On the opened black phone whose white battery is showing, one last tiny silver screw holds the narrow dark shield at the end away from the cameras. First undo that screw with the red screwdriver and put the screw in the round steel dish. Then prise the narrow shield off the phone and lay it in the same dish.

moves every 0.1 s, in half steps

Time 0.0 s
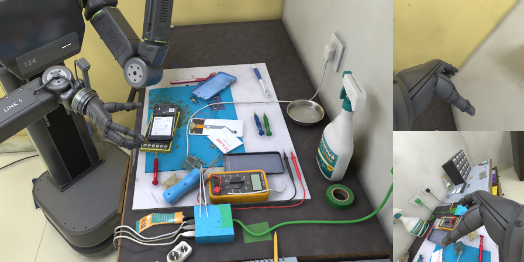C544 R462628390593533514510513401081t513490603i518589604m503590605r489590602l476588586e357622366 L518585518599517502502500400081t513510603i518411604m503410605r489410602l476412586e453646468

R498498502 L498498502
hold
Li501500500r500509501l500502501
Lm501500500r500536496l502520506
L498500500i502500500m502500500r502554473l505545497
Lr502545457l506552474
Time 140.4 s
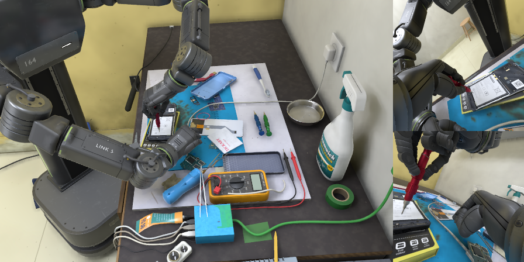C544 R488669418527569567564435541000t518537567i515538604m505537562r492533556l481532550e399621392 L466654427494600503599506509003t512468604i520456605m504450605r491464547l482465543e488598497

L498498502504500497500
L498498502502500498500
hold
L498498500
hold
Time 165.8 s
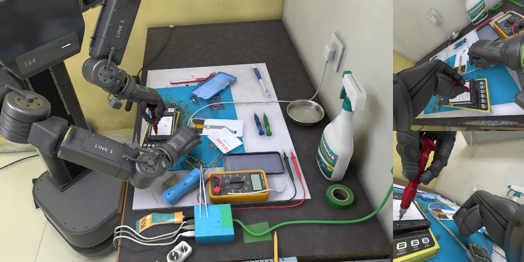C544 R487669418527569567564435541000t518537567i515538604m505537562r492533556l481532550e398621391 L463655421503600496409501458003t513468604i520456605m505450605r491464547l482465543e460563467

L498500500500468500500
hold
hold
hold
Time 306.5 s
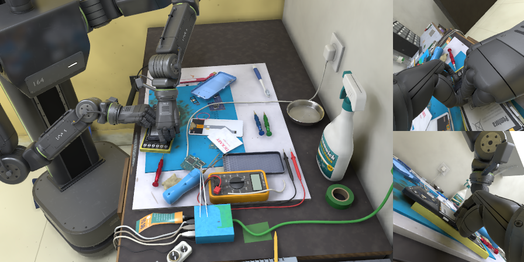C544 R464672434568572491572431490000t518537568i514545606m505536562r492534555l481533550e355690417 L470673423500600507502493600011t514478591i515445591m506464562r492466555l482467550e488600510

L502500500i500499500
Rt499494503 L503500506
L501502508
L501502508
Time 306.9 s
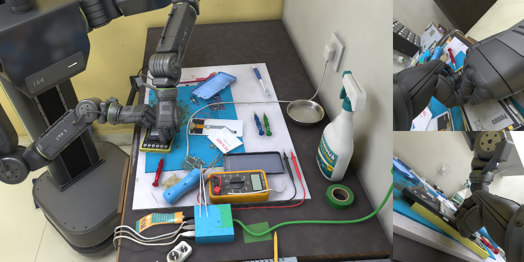C544 R464672434568572491572431490000t518537567i514545606m505536562r492534555l481533550e355690417 L470673424500600507502493600011t514478591i514444591m506464562r492466555l482467550e488600510

L501502506
hold
Rt500495504
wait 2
R505532495 L502498498t500498500
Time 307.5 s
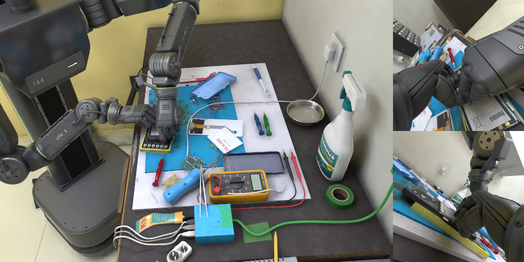C544 R464672434569572491571431490000t518537567i514545606m505536562r492534555l481533550e355690417 L470673424500600507502493600011t514478591i514444591m506464562r492466555l482467550e488601511

R505534495 L504494497t500496499i500503499m500500499
L507494493498500500500t500498500i500502501m499500500
R505536495 L512496488t500499499i500502500
L514500485496500501500t501495498i501505498m500500498r500500498l500499499
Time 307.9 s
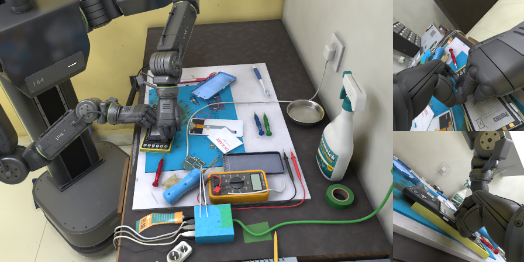C544 R464672434569572491571431490000t518537567i514545606m505536562r492534555l481533550e354690417 L471672423500600506502494600008t514475590i515446592m505464562r492466555l482467550e488600511

L512504488498500500500t500499500i500501500m500499500r500500501l501500500
L509506492t501498499i501504499r500500499
Lt500502501i500499501m500500502r500500501l500500501
Rt499494504 L504506497t500499500i500502500m500500501
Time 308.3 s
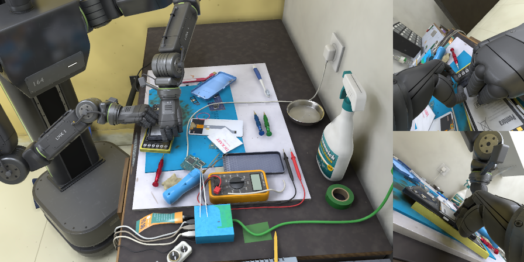C544 R464672434569572491571431490000t518537567i514545606m505536562r492534555l481533550e354690416 L472672422500600505502495600004t515473589i515449591m505463562r492466555l482467550e489601511

Lt500501501i500499501
hold
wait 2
L502502498502500500500
L502504498504500499500
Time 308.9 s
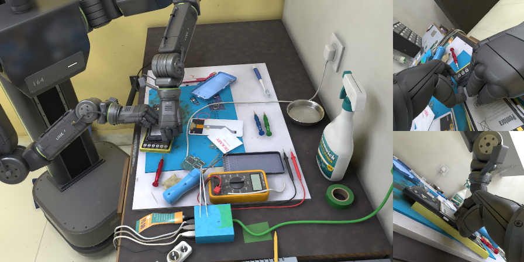C544 R464672434569572491571431490000t518537567i514545606m505536562r492534555l481533550e354690417 L472673422500600505502495600006t515474590i515448592m505463562r492466555l482467550e489601511

Rt500493505 L502506498
hold
L502506498
hold
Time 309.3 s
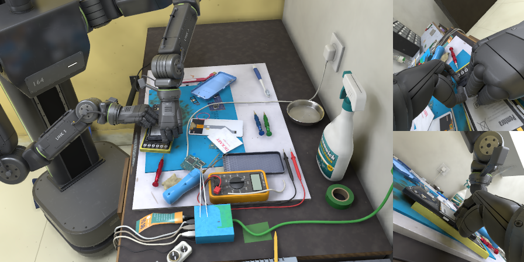C544 R464672434569572491571431490000t518537567i514545606m505536562r492534555l481533550e354690417 L472673422501600507502493600006t515474590i515448592m505463562r492466555l482467550e488601510

hold
hold
L504504499
hold
Rt499493505
L502504498i499500500
hold
Rt499492505
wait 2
L502504500496500501500i500499500
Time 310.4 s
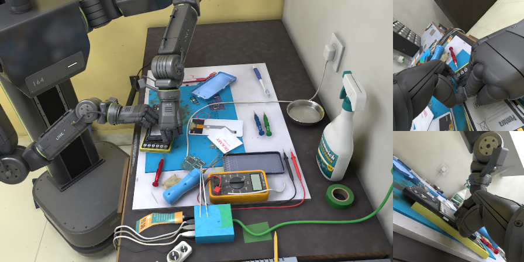C544 R464672434569572491571431490000t518537567i514545606m505536562r492534555l481533550e354690417 L472674422501600507502493600006t515474590i515448591m505463562r492466555l482467550e489601510

L502506500490500502500e500500510
L502506500486500501500e501504516
L502506500484500501500i499499501
hold
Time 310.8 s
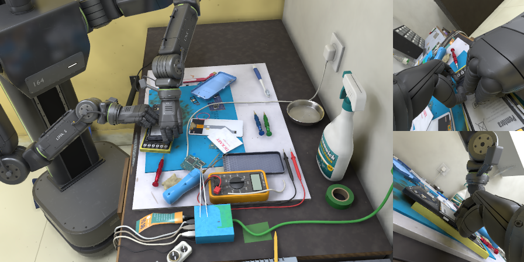C544 R464672434569572491571431490000t518537567i514545606m505536562r492534555l481533550e354691416 L472674422500600499502501600006t515474590i515447592m505463562r492466555l482467550e489602512

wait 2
Rt500492505 Lt500500501
Li500501500
hold
L504506497t500496501i500503500
Li500501500
